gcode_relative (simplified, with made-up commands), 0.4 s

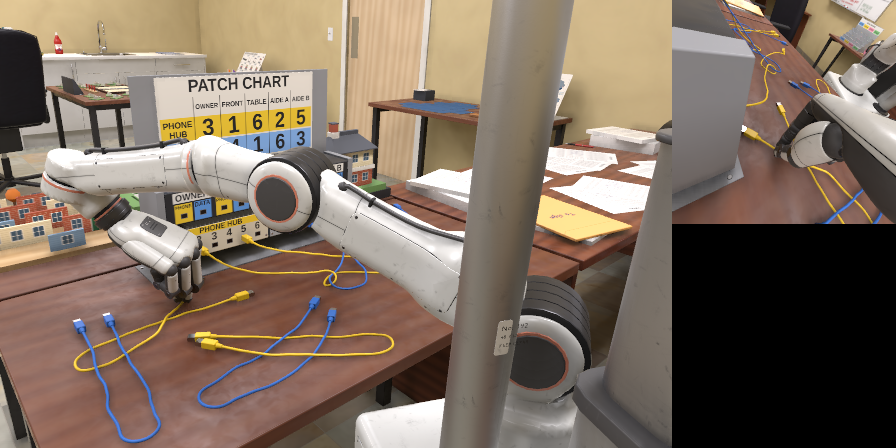R 541 423 21, 19 -8 -98, -38 -92 0, 0, tips 23 61 177, 23 75 179, 9 62 98, -14 57 87, -30 56 79. Base. Camera -389 388 508, 90 -26 -36, -27 -96 2

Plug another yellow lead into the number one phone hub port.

G91 G1 X-17.4 Y20.3 Z-0.1
M100 (middle) -0.1 0.1 -5.1
M100 (ring) 0.2 1.0 -4.8
M100 (little) -0.7 1.0 -2.6
